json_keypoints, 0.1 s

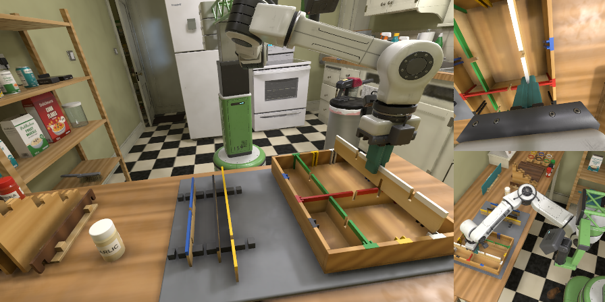R 910 102 959, -1 0 -100, 11 99 0, 4. Base. Camera 1243 -296 1247, -87 14 -47, 20 98 -8
{"arm": {"points": [911.1, 102.2, 1078.9, 909.1, 90.0, 958.9, 911.6, 113.6, 958.8]}, "base": [0.0, 0.0, 0.000]}

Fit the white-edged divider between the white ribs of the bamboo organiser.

{"arm": {"points": [910.5, 101.5, 1071.0, 909.5, 91.8, 951.0, 911.6, 111.7, 951.0]}}
